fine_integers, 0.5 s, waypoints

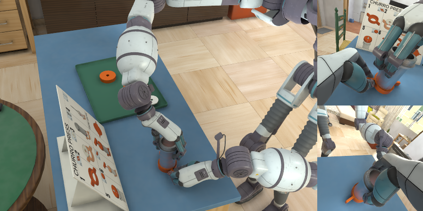R 667 -87 95, -3 1 -100, -39 92 2, 51, tips 21 22 153, 35 93 154, 8 92 154. L 672 -34 19, 3 -72 -70, -100 -5 0, 0, tips 21 -47 153, 24 -70 155, 8 -56 78. Base. Camera 1215 551 1065, -46 -58 -67, -80 60 3
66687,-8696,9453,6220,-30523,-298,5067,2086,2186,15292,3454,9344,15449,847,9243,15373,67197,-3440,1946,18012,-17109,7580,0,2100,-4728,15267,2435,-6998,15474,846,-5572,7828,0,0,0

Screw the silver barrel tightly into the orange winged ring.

66687,-8696,9053,-3102,-31297,-520,3664,2297,4657,14845,3265,7937,15232,853,8247,15144,67162,-3393,2027,17935,-17181,7545,0,2361,-5896,14855,2627,-5680,15009,845,-5574,7818,8,-4,0
